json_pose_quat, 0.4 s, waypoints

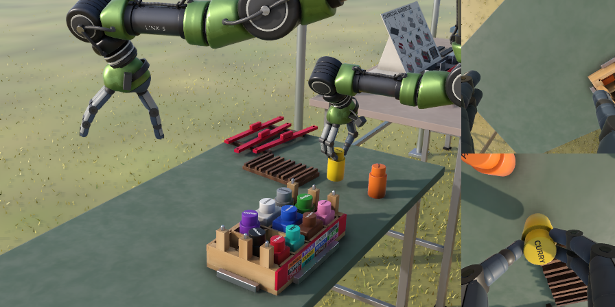R 308 -373 883, 4 -3 -100, 70 71 1, 26, tips 0 -22 145, 12 21 147, -12 22 147. L 736 88 1092, 17 -2 -99, -92 -36 -15, 126, tips 0 75 145, 12 -74 147, -12 -74 147. Base. Camera 310 1200 1529, 17 -91 -39, -98 -18 -1
{"right": {"position": [0.308, -0.373, 0.883], "rotation": [0.024, 0.378, 0.925, -0.005], "gripper": 0.026, "thumb": [0.000, -0.022, 0.145], "index": [0.012, 0.021, 0.147], "middle": [-0.012, 0.022, 0.147]}, "left": {"position": [0.736, 0.088, 1.092], "rotation": [0.038, -0.820, 0.566, -0.076], "gripper": 0.126, "thumb": [0.000, 0.075, 0.145], "index": [0.012, -0.074, 0.147], "middle": [-0.012, -0.074, 0.147]}, "base": [0.000, 0.000, 0.000]}

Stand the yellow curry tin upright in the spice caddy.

{"right": {"position": [0.352, -0.318, 0.951], "rotation": [0.203, 0.523, 0.826, 0.045], "gripper": 0.012, "thumb": [0.000, -0.002, 0.137], "index": [0.012, 0.004, 0.141], "middle": [-0.012, 0.003, 0.140]}, "left": {"position": [0.736, 0.089, 1.092]}}
